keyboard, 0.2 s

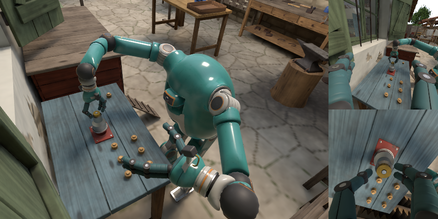R -303 693 706, 0 100 -1, 54 1 84, 48, tips 0 -33 146, 12 32 147, -12 32 147. L -15 400 301, -78 7 62, 62 -2 78, 126, tips 0 75 145, 12 -74 147, -12 -74 147. Base. Camera 852, 4 68 73, 100 -6 0

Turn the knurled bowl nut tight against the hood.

R> r5 w2
